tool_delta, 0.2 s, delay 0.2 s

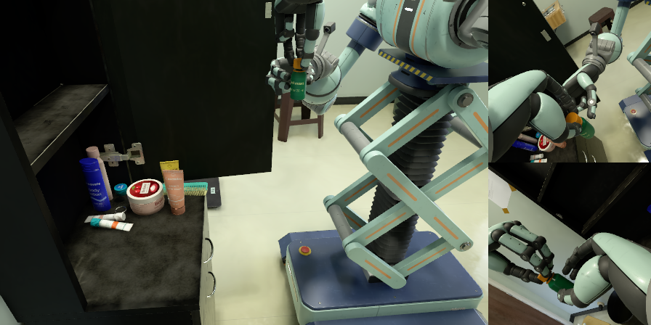R 95 177 585, 7 0 -100, -100 0 -7, 24, tips 15 27 125, 23 65 125, 7 65 126, -10 41 66. L 95 133 562, 2 100 3, 25 2 -97, 13, tips 18 -31 124, 24 -60 125, 6 -58 124, -10 -43 56. Camera 540, 0 52 86, 100 0 0

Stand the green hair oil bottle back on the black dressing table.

R500500457500500500526t500487500i500514500m500513499r500500500 L500500500500500500487t499489497i498506498m500503499r500500500
